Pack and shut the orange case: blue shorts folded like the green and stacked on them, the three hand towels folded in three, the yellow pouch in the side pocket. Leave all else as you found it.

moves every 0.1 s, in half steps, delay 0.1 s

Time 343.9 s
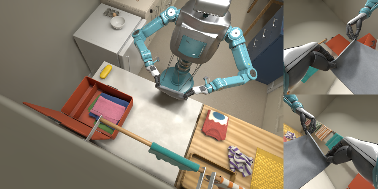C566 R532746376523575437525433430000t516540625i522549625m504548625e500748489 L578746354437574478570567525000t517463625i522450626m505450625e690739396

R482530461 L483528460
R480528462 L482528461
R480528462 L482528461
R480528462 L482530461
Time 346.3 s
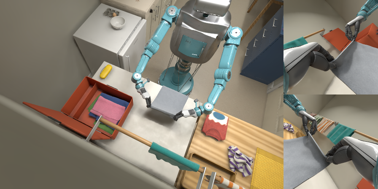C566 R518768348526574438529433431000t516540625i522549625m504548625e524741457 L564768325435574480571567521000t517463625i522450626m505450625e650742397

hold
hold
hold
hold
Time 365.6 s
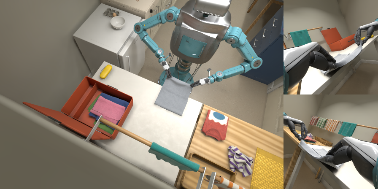C566 R567798429543574449498444417000t515540625i521552626m503552625e499758526 L614797407433574500563557553000t514464626i521448626m505450624e728754434

R491472480521500489500 L494472480521500489500
R488472475521500489500 L491472475521500489500
R491472478520500491500e470442447 L491474478520502491500
R492476482517500491500e470430442 L491478480515502492500
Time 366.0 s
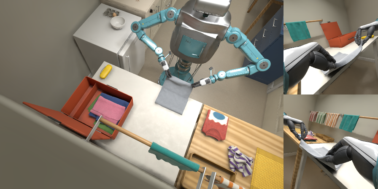C566 R566792426548578460495457410000t514540625i521552626m503552625e494748516 L613792403438578512566543561000t514464626i521449626m505450624e726741420

R492482485514500494500e475424441 L492482485514500494500
R491484483514500494500e483424443 L491484483514500494500
R488488475514500494500e488422440 L489486476514500494500
R485492469514500494500e495422438 L485490469512500493500
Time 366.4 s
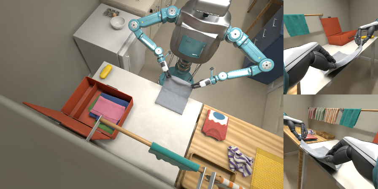C566 R564789422552579467492466406000t514540625i521552626m503552625e489733504 L611789400441579520568534565000t514464626i521449626m505450624e722732412

R482492464515498492500e502422439 L483492465515500492500
R480490460518500492500e508424442 L482492458517500491500
R479490455521500492500e515424440 L480490454518500489500
R477490454521500492500e521430443 L479490453519500488500
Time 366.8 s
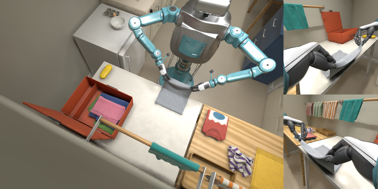C566 R560787414557579477491478403000t514540625i521552626m503552625e491718492 L607787392446579529570522568000t513464626i521449626m505450624e712720402

R479490461517500494500 L482490461517500491500
R489494479 L491494478
hold
hold
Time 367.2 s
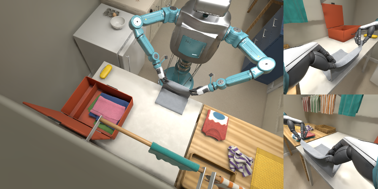C566 R558786410559579483491486401000t514540625i521552626m503552625e493712487 L605786387449579535570514570000t513464626i521449626m505450624e706714399

hold
hold
hold
hold
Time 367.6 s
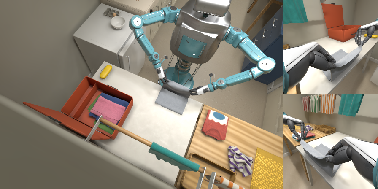C566 R558786410559579483491486401000t514540625i521552626m503552625e493712487 L605786387449579535570514570000t513464626i521449626m505450624e706714399

hold
hold
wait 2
R492504485508500497500 L492504485506500497500
R485510469514500494500 L483510468513500495500
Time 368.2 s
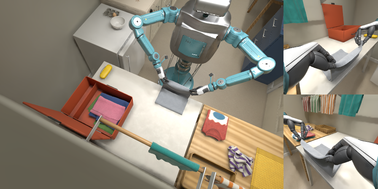C566 R558786409560579485491488401000t514540625i521552626m503552625e494712486 L605786386450579536570513570000t513464626i521449626m505450624e705714398

R480514460515500492500 L479514458515500492500
R480514460514500494500 L480514460515500492500
R480512460514500494500 L482512461515500492500e464506486
R482512461514500494500 L482514461514500494500e466518487
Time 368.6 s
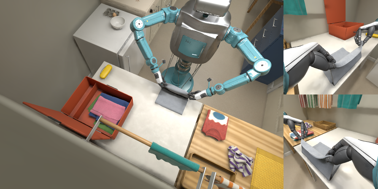C566 R554789401564577493491499400000t514540625i521552626m503552625e497712480 L601789378454577545571502571000t513464625i521449626m505450624e697714394

R485518464513502495500e513524477 L485520464511500494500e471524490
R485524469510502495500e511534483 L485522469511500494500e473528491
R485526472510502495500e511538483 L488524472510500495500
R488526472510500495500e512540484 L488526472510500495500i497523489
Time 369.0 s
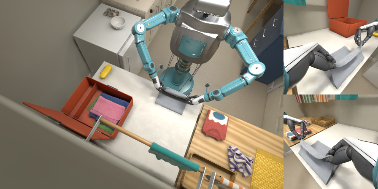C566 R551793394567574499490508401000t514540625i521552626m503552625e499718476 L598793371457574551571493570000t513464625i521449626m505450624e691720392

R486526471510500495500 L488528472510500495500e469534495
R485528472510500495500 L485526472510498495500e470540497
R488532475508500497500e518548484 L486532474507498496500m500508496e470544500
R489538476508500497500e521554487 L489538476506500497500e468546503
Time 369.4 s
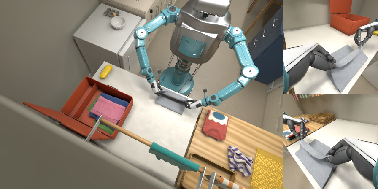C566 R548799389569572505491515402000t514540625i521552626m503552625e503727472 L595799366459572556570485570000t513464626i522450626m505450624e684728392

R488540478506502497500e525556485 L491542478506500497500e463548504
R489538479506502497500e528550485 L491540478506500497500e462546506
R493526488 L494526486e475530504
Le492512500
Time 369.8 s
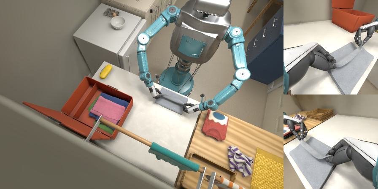C566 R546807385571570508491520402000t514540625i521552626m503552625e508737469 L593806362461570559570481569000t513464626i522450625m505450624e677737393

hold
hold
hold
hold
hold
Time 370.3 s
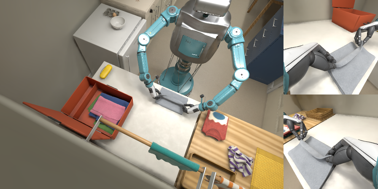C566 R546807385571571507491519402000t514540625i521552626m503552625e507737469 L593806362461571559570482569000t513464626i522450625m505450624e677737393

R497506494 L497506494
R495512490 L495512490501500499500
R497512492 L497512492
hold
hold
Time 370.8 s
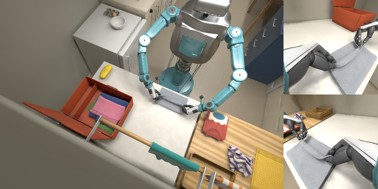C566 R545808383571570507491519402000t514540625i521552626m503552625e509739468 L593808360461571559570481569000t513464626i522450625m505450624e674739393

hold
L500500500
Rt505531485m502491495
R500500500499500501500t504519492i499489495m501500498 L500500500497500503500t504477491i498510495m499499499
R500500500496500502500t502494499i500510500m500515501e497510509 L500500500494500503500t502502498i499489501m499488501e511510505
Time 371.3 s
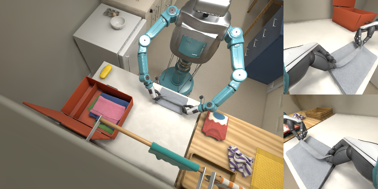C566 R545808383570571507490519402000t514540625i522552626m504553625e509739468 L593808360461571559570482569000t513464626i522450626m505449624e675739393

R500500500494500503500t501477500i499523501m500520501e496512510 L500500500494500503500t502520499i499474500m499476501e511512505
R500500500494500503500t501473500i499527499m500524500e496510510 L499498499494500503500t502526500i499475500m500479501e510510504
R499500499494500503500t500477500i499521499m500515500 L499500499494500503500t501523499i499481498m500484500e510508504
R499500499493500502500t500490500i500509499m500508500 L501500499494500503500t500509499i500491499m500490500e511508502
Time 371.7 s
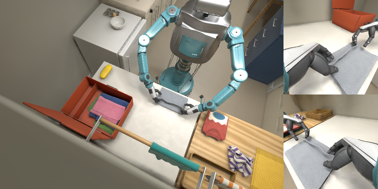C566 R545808383569572504490515402046t515517625i521577626m504577625e508741470 L592808360459572556571486570044t515485625i521424626m504426625e677741394

R501500499493500502500 L500500500494500503500e510508504
R500500500494500503500m500501500 L500500500494500503500m500497500e510506504
R500500500494500503500t500501500 L499498499494500503500e509504503
R500500500494500503500 L500500500493500502500e509504503
